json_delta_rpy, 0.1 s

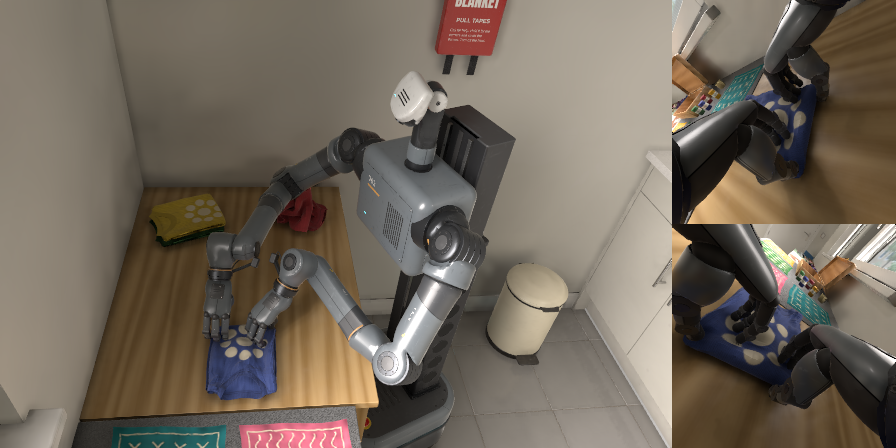R 544 -56 21, 5 8 -100, 48 87 9, 36, tips 17 20 124, 26 73 124, 6 73 124, -15 74 121. L 451 -6 23, 0 0 -100, -94 -33 0, 36, tips 17 -20 123, 26 -73 125, 6 -73 124, -15 -74 121. Base. Camera 760 823 1156, -39 -65 -65, -89 46 8

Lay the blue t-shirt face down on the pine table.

{"right": {"grip": 0.39}, "left": {"grip": 0.39}}
